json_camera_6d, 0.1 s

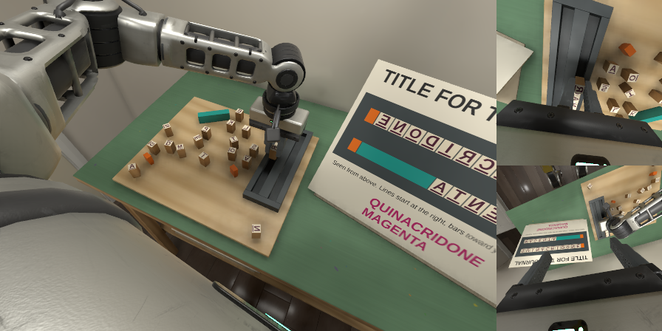R 166 -181 175, 0 60 80, -85 -42 31, 110. L 62 -39 561, 0 59 80, -90 -35 26, 17. Base. Head 32 53. Camera 495, 0 -60 -80
{"right": {"position": [0.166, -0.181, 0.175], "rotation": [-0.523, 0.684, -0.509, -0.853, -0.420, 0.312], "gripper": 0.110}, "left": {"position": [0.062, -0.039, 0.561], "rotation": [-0.436, 0.724, -0.535, -0.900, -0.350, 0.260], "gripper": 0.017}, "base": [0.000, 0.000, 0.000], "head": [0.550, 0.932]}

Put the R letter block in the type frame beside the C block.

{"right": {"position": [0.166, -0.181, 0.175], "rotation": [-0.523, 0.684, -0.509, -0.853, -0.420, 0.311], "gripper": 0.110}, "left": {"position": [0.062, -0.037, 0.563], "rotation": [-0.436, 0.723, -0.535, -0.900, -0.350, 0.260], "gripper": 0.010}, "base": [0.000, 0.000, 0.000], "head": [0.550, 0.930]}
